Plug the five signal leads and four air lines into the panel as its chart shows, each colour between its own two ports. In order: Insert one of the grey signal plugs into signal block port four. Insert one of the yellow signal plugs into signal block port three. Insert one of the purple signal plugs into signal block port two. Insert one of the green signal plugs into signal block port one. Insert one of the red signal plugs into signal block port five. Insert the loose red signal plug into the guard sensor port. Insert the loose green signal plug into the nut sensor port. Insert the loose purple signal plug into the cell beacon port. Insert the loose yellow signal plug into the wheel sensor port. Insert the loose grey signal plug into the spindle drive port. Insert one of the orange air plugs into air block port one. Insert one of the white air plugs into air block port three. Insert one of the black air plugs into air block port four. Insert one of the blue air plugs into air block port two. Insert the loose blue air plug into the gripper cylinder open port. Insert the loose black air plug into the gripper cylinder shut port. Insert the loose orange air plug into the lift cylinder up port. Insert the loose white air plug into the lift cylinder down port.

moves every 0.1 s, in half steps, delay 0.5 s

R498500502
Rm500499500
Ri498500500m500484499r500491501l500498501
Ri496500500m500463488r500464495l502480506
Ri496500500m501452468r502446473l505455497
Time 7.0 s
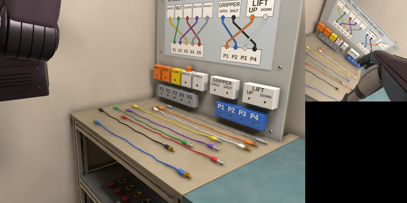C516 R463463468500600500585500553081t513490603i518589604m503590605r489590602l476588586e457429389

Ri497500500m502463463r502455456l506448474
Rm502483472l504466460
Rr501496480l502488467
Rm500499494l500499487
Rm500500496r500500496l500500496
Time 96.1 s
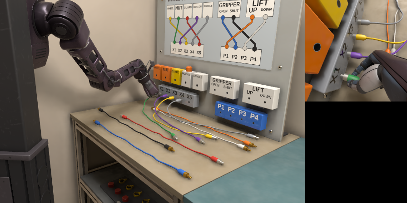C516 R510587592528561574549557434003t514528604i513549606m506538553r492536547l482536543e452553517

hold
hold
hold
hold
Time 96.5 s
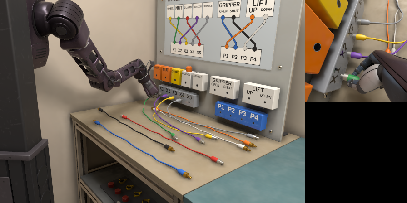C516 R510587592528561574549557434003t514528604i513549606m506538553r492536547l482536543e452553517

hold
R505498503
R505496507
R508494509
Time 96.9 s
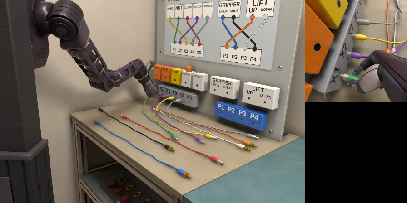C516 R510587592528561574549557434003t514528604i513549606m506538553r492536547l482536543e452553517

R508494509
hold
hold
hold
hold
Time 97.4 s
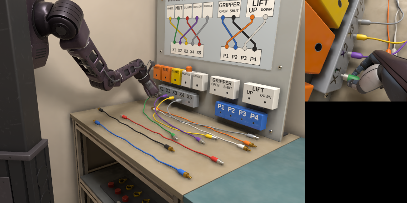C516 R511587592528561574549557434003t514528604i513549606m506538553r492536547l482536543e453552517

hold
hold
R508496509
R512496512
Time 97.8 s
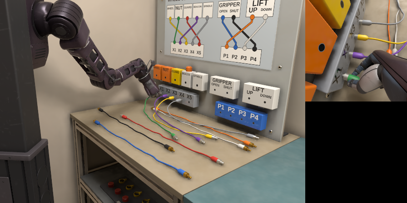C516 R511587592528561574549557434003t514528604i513549606m506538553r492536547l482536543e453551518

R515496514
R515496516
Rt502529486i506470484
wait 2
R508498511
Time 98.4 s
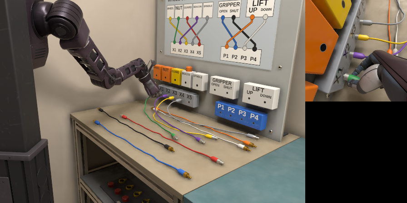C516 R512587593528561574549557434003t514528604i513549606m506538553r492536547l482536543e454550519

hold
hold
hold
hold
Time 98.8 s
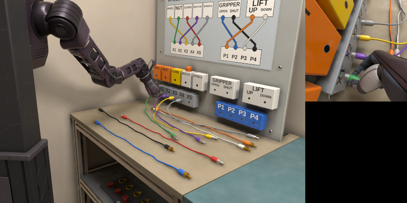C516 R512587593528561574549557434002t511529604i513550606m506538553r492536547l482536543e454549519

R503500506
R500502500
R495504495
R493504493
